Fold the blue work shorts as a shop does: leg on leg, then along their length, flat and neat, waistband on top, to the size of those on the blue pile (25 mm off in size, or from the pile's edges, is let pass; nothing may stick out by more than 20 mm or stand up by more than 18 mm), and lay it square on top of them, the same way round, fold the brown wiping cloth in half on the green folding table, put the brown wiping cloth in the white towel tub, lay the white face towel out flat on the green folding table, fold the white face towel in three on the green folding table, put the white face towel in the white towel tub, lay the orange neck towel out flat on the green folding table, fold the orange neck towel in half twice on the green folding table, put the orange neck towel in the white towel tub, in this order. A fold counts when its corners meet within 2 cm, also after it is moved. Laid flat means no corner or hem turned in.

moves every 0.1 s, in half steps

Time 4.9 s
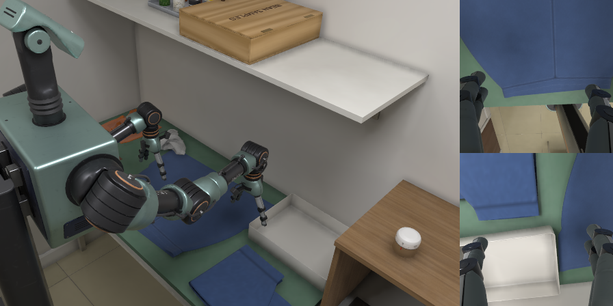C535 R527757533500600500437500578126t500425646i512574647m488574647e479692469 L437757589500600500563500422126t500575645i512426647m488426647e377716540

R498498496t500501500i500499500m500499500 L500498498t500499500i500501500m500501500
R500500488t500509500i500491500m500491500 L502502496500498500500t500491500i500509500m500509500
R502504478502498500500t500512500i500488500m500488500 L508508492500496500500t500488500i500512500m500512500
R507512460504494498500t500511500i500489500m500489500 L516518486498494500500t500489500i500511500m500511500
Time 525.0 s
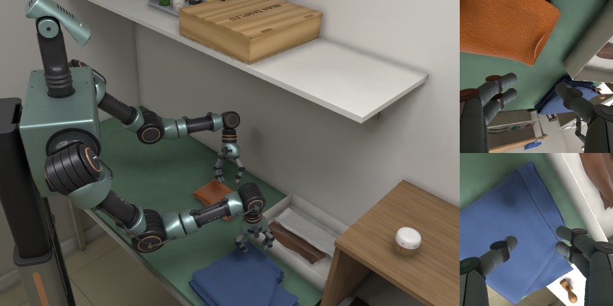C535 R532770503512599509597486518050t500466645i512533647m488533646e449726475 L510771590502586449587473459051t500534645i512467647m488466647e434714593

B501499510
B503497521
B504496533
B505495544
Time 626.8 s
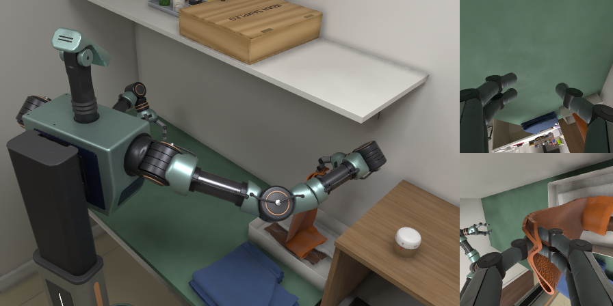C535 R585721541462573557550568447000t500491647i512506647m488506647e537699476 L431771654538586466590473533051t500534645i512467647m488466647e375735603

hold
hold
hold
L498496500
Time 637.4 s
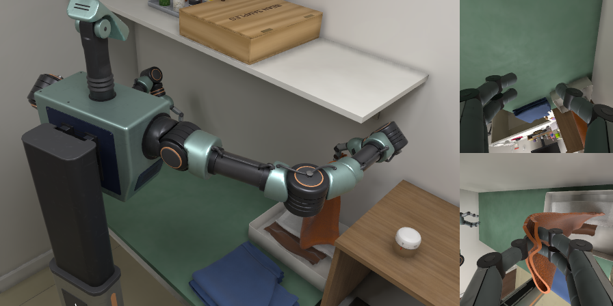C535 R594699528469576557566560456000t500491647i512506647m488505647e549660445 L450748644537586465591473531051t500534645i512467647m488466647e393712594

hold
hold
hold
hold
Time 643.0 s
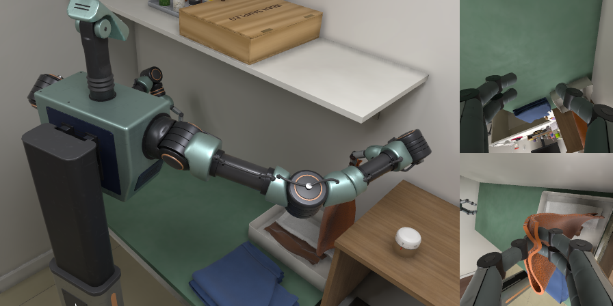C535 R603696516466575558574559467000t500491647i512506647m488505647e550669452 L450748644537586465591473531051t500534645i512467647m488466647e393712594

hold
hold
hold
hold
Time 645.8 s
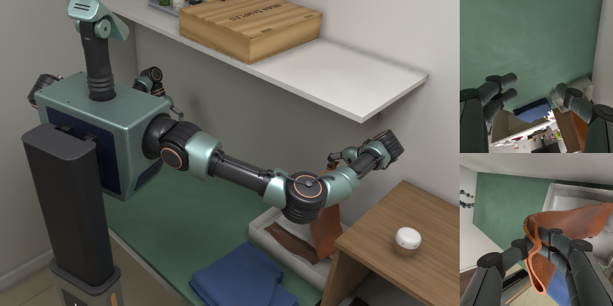C535 R590706527462576553575559470000t500491647i512506647m488505647e549667447 L450748644537586465591473531051t500534645i512467647m488466647e393712594

R484506508
R484506510500498500500
R484506508
R486504508
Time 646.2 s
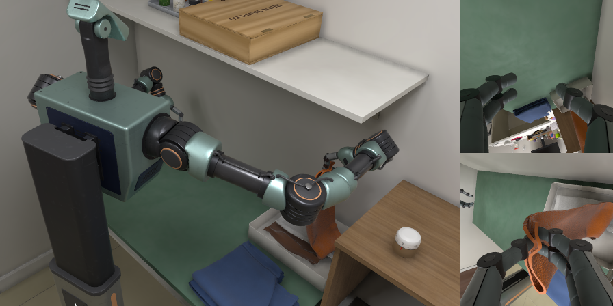C535 R587708530462576553575559471000t500491647i512506647m488505647e548669447 L450748644537586465591473531051t500534645i512467647m488466647e393712594

R488502504
R490500502500500500500
hold
hold
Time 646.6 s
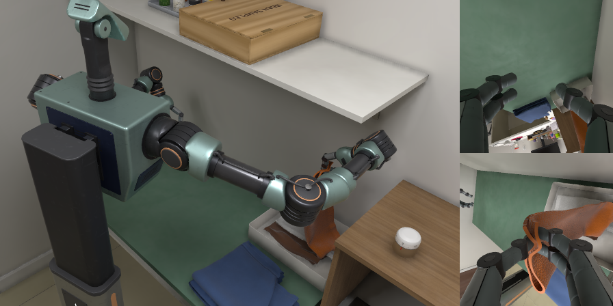C535 R586709531462576553575559470000t500491647i512506647m488505647e548670447 L450748644537586465591473531051t500534645i512467647m488466647e393712594

hold
hold
hold
R494496496
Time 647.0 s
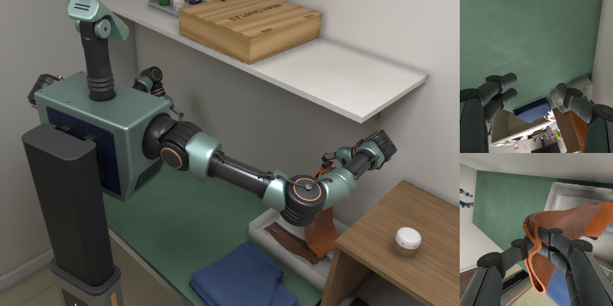C535 R586709531461576553575559470000t500491647i512506647m488505647e548670447 L450748644537586465591473531051t500534645i512467647m488466647e393712594

hold
hold
hold
R494496498
R492492498
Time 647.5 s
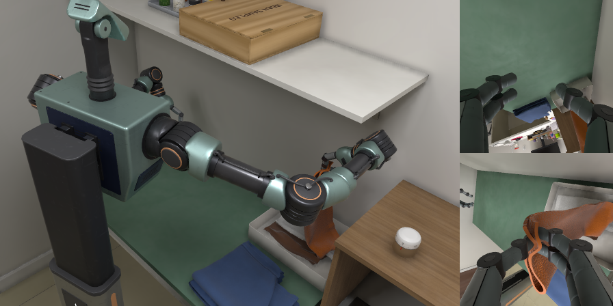C535 R586709531461576553575559470000t500491647i512506647m488505647e548669447 L450748644537586465591473531051t500534645i512467647m488466647e393712594

R490490498498500502500
R488488498
R488486500
R486484500500498500500
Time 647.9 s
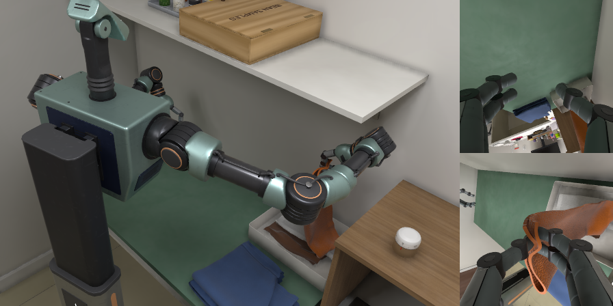C535 R585707531461576552575559470000t500491647i512506647m488505647e548668447 L450748644537586465591473531051t500534645i512467647m488466647e393712594

R484486500500498502500
R484488502
R484490502500500502500
R484490502500498502500
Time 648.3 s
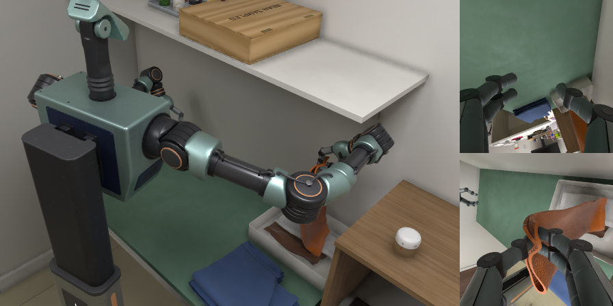C535 R582705532459576551574560470000t500491647i512506647m488505647e549667447 L450748644537586465591473531051t500534645i512467647m488466647e393712594

R484492502
R482492504500500502500
R484492502500500502500
R484494502
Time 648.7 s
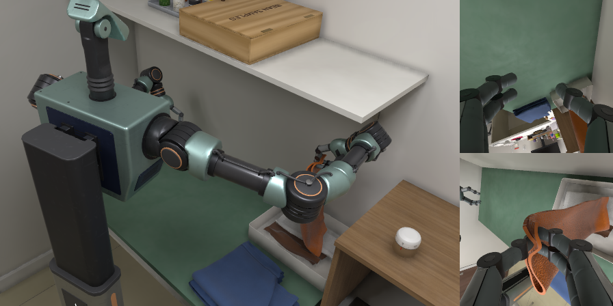C535 R580704533458575551573561471000t500491647i512506647m488505647e549666447 L450748644537586465591473531051t500534645i512467647m488466647e393712594

R486496502
R488496500
R492496498500500500500
hold
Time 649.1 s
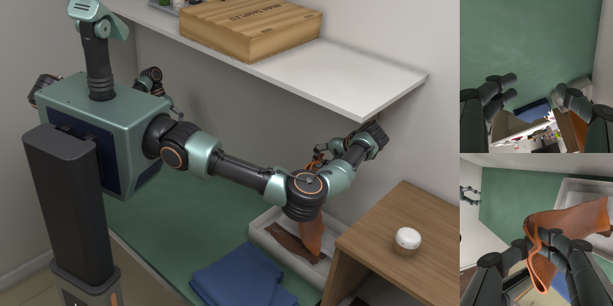C535 R579703534457575551573561471000t500491647i512506647m488505647e549665446 L450748644537586465591473531051t500534645i512467647m488466647e393712594

hold
hold
hold
hold
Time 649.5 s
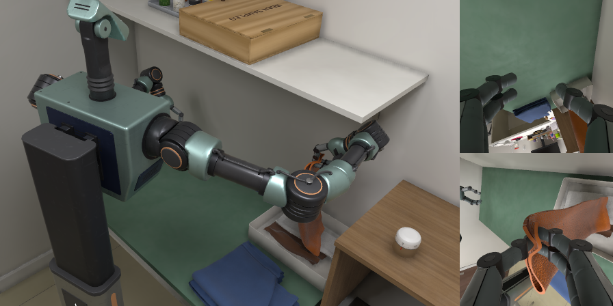C535 R579703534457575551573561471000t500491647i512506647m488505647e549665446 L450748644537586465591473531051t500534645i512467647m488466647e393712594

hold
hold
R496496496500500502500
R496492496
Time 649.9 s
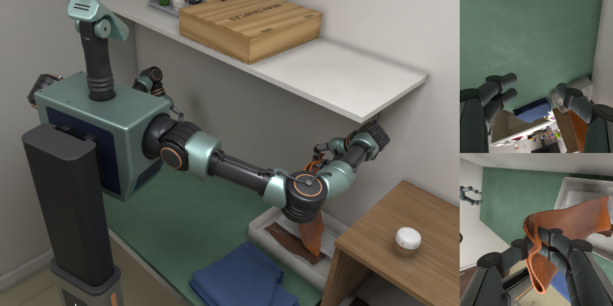C535 R579703534457575551573562471000t500491647i512506647m488505647e549667447 L450748644537586465591473531051t500534645i512467647m488466647e393712594

R496490498500502502500
R496488496500504504500
R498490496500504506500
R500492494500504504500
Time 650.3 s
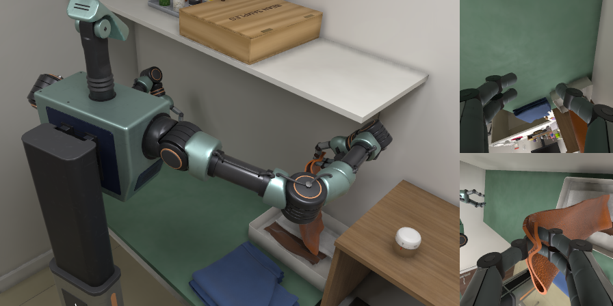C535 R579701534456573552570564469000t500491647i512506647m488505647e549668447 L450748644537586465591473531051t500534645i512467647m488466647e393712594

R500494494502504504500
R502494492502506504500
R504496492500506504500
R504496490500506504500
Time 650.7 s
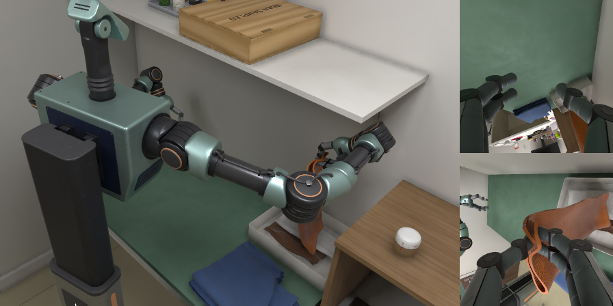C535 R581701533456572554566567466000t500491647i512506647m488505647e549667447 L450748644537586465591473531051t500534645i512467647m488466647e393712594

R504496490502506504500
R506496490500504504500
R506496490500504504500
R506498490500504502500
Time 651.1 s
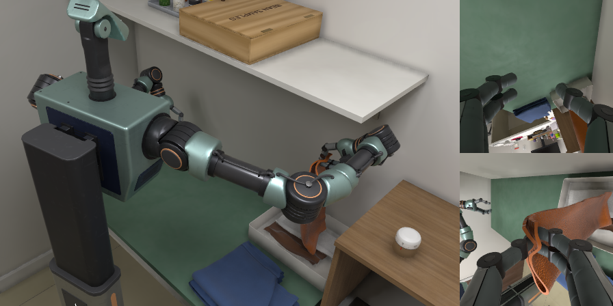C535 R584701531455570556563569464000t500491647i512506647m488505647e549668447 L450748644537586465591473531051t500534645i512467647m488466647e393712594

R504498490500504502500
R500496494
R498496496
hold
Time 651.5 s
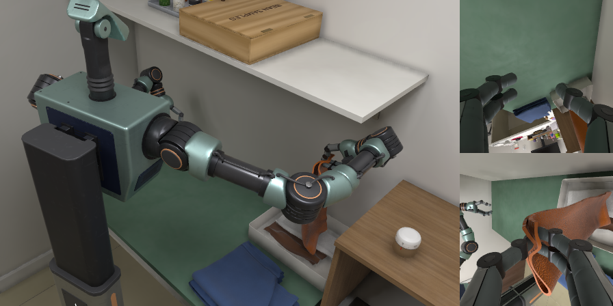C535 R585701530455569556562570463000t500491647i512506647m488505647e549668448 L450748644537586465591473531051t500534645i512467647m488466647e393712594

hold
hold
hold
hold
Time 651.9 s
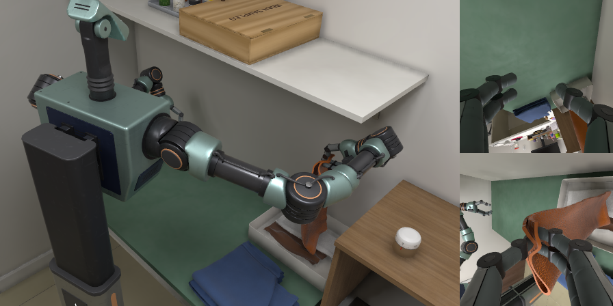C535 R585701530455569556562569463000t500491647i512506647m488505647e549668448 L450748644537586465591473531051t500534645i512467647m488466647e393712594

hold
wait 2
R494496498
R494492496502500498500
R494490496502498496500
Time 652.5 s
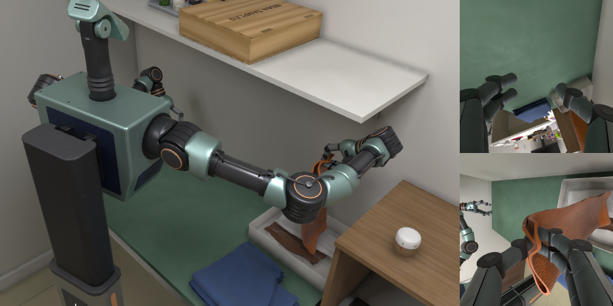C535 R585700530455569556562570464000t500491647i512506647m488505647e549667447 L450748644537586465591473531051t500534645i512467647m488466647e393712594

R496488496502496494500
R496488496502496494500
R498490496502496494500
R498492494502498494500
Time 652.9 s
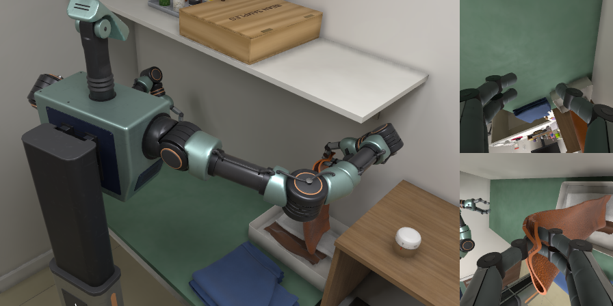C535 R585698530457571556566567466000t500491647i512506647m488505647e549665447 L450748644537586465591473531051t500534645i512467647m488466647e393712594

R498494492
R500496490500500496500
R502496490502498496500
R502496488
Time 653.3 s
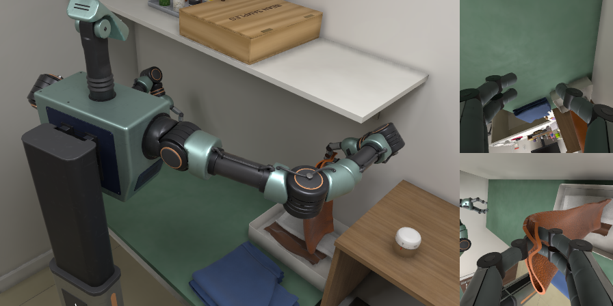C535 R587698529459571556568565468000t500491647i512506647m488505647e549662446 L450748644537586465591473531051t500534645i512467647m488466647e393712594

R504496488500500496500
R506496488500500496500
R504496486500498496500
R504498486
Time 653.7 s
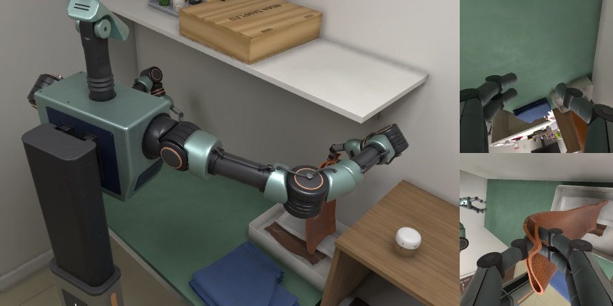C535 R589698527460572556570564468000t500491647i512506647m488505647e549662446 L450748644537586465591473531051t500534645i512467647m488466647e393712594

R506498486502500498500
R504498490502500498500
R500496492
R496496494
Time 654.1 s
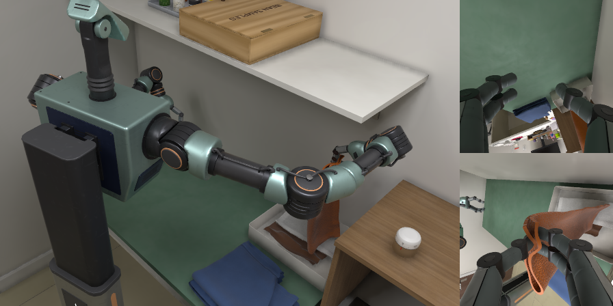C535 R591698525460572557571563469000t500491647i512506647m488505647e549663446 L450748644537586465591473531051t500534645i512467647m488466647e393712594

hold
hold
hold
hold
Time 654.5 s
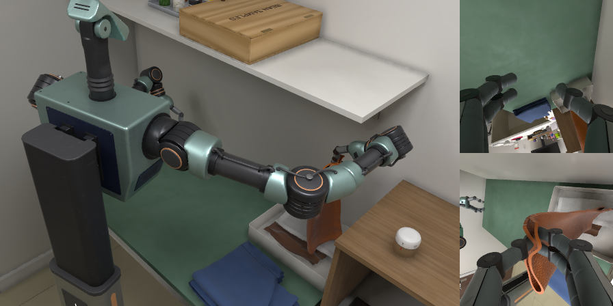C535 R591698525461572557571563469000t500491647i512506647m488505647e549662446 L450748644537586465591473531051t500534645i512467647m488466647e393712594

hold
hold
hold
hold
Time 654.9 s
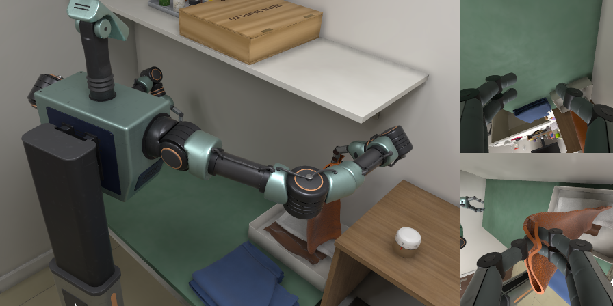C535 R591698525461572557571563469000t500491647i512506647m488505647e549662446 L450748644537586465591473531051t500534645i512467647m488466647e393712594

hold
hold
hold
hold
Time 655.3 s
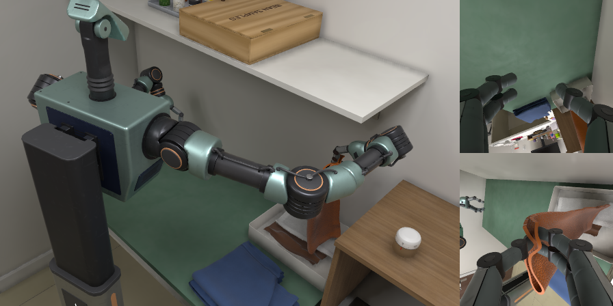C535 R591698525461572557571563469000t500491647i512506647m488505647e549662446 L450748644537586465591473531051t500534645i512467647m488466647e393712594

hold
hold
hold
hold
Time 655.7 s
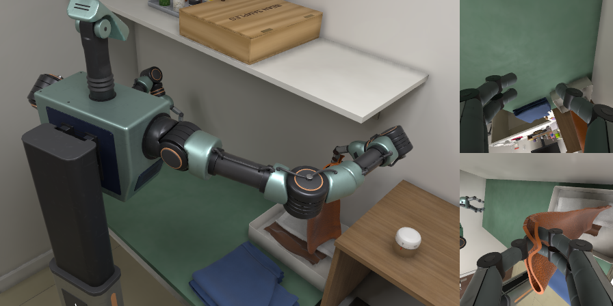C535 R591698525461572557571563469000t500491647i512506647m488505647e549662446 L450748644537586465591473531051t500534645i512467647m488466647e393712594

hold
hold
hold
hold
R494500498
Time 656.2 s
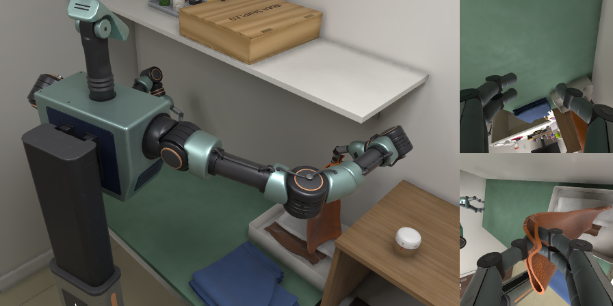C535 R591698525461572557571563469000t500491647i512506647m488505647e549662446 L450748644537586465591473531051t500534645i512467647m488466647e393712594

R492504500
R490506500
R490508502
R488508504
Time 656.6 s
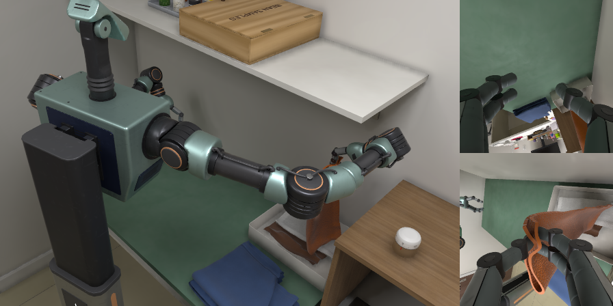C535 R591700525461572557571563469000t500491647i512506647m488505647e549662446 L450748644537586465591473531051t500534645i512467647m488466647e393712594

R486508506
R484506506
R482504506
R482502508498498500500
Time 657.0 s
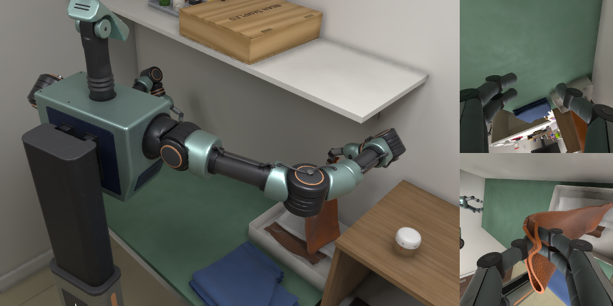C535 R588702527460573556571563469000t500491647i512506647m488505647e549660445 L450748644537586465591473531051t500534645i512467647m488466647e393712594

R480504510
R482504510
R484504508
R484504510
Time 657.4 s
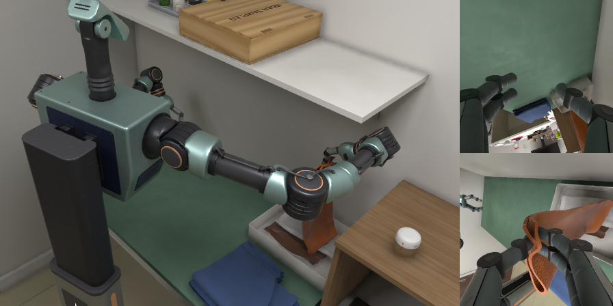C535 R586704530460573555571563469000t500491647i512506647m488505647e548663445 L450748644537586465591473531051t500534645i512467647m488466647e393712594

R484504510500500500500
R486506508498500500500
R486508508
R486508510498500502500
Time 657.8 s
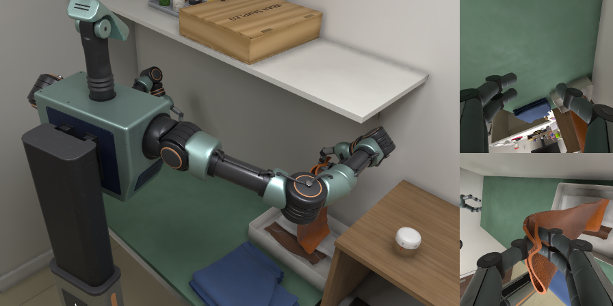C535 R584706533460573555571563468000t500491647i512506647m488505647e548667447 L450748644537586465591473531051t500534645i512467647m488466647e393712594

R486508508
R486508508498500500500
R486508508
R486508510498500500500
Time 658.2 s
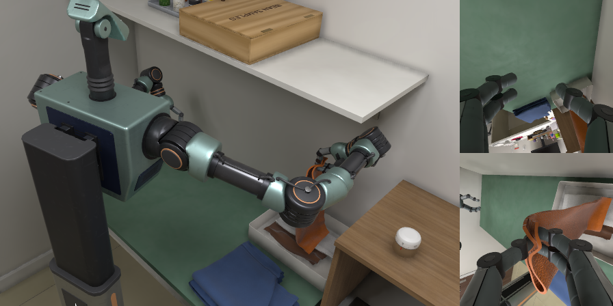C535 R582708535459574553570563467000t500491647i512506647m488505647e548672448 L450748644537586465591473531051t500534645i512467647m488466647e393712594

R488508508498500502500
R488508508498502502500
R488508508
R488508510498502500500
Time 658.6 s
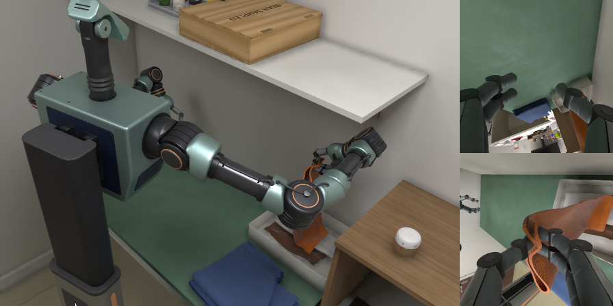C535 R580711538459574553569563465000t500491647i512506647m488505647e548676450 L450748644537586465591473531051t500534645i512467647m488466647e393712594

R488508510498502500500
R490508510498502500500
R490510510498504500500
R490510508
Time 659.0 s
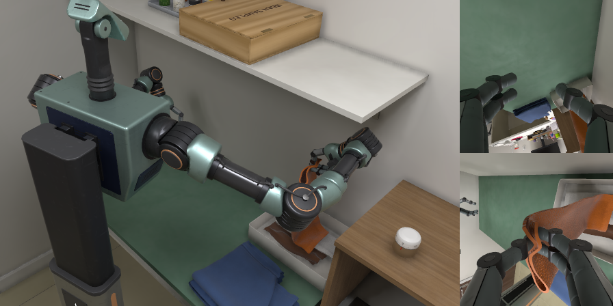C535 R578713540460575552568563463000t500491647i512506647m488505647e548680452 L450748644537586465591473531051t500534645i512467647m488466647e393712594

R490508508498502500500
R490508508498502502500
R492506508
R494504506500502500500
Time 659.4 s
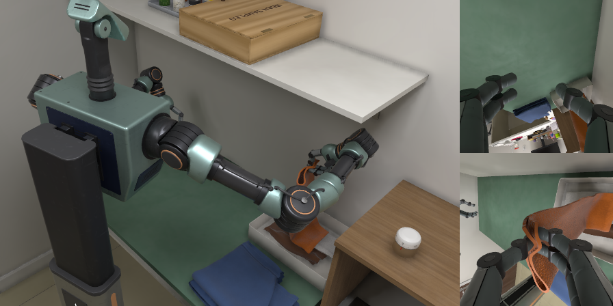C535 R578715542459575552567563461000t500491647i512506647m488505647e547683454 L450748644537586465591473531051t500534645i512467647m488466647e393712594

R494502502
R494500498
hold
hold
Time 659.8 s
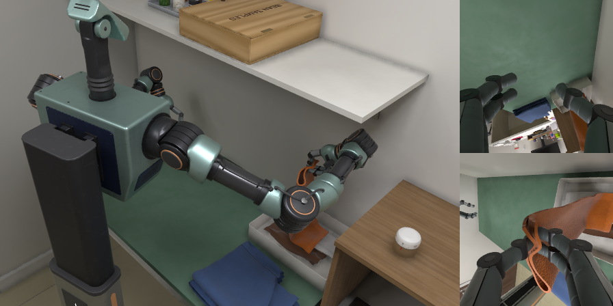C535 R577716543460575552567563461000t500491647i512506647m488505647e547683454 L450748644537586465591473531051t500534645i512467647m488466647e393712594

hold
hold
hold
R496498500
hold
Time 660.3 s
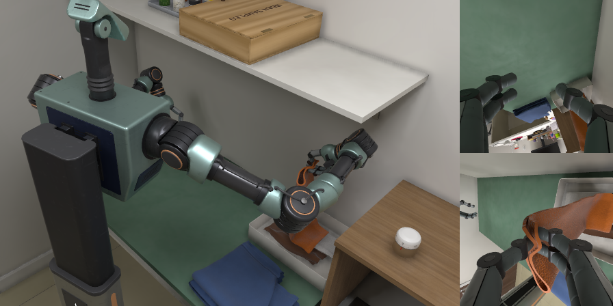C535 R577716543460575552567563461000t500491647i512506647m488505647e547684454 L450748644537586465591473531051t500534645i512467647m488466647e393712594

hold
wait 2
R496500500500502500500
R494502504498502500500
R492506508498502500500
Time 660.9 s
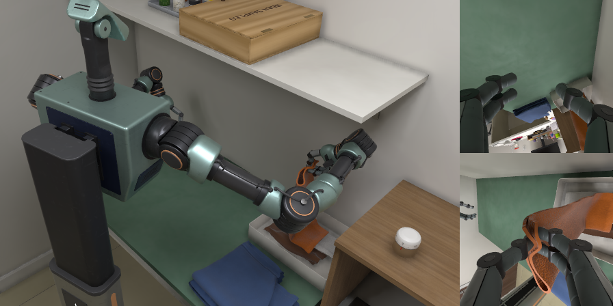C535 R577717544460576552567563460000t500491647i512506647m488505647e547684455 L450748644537586465591473531051t500534645i512467647m488466647e393712594

R492508514498502500500
R492512516498502500500
R490514516498504500500
R490516516498504500500
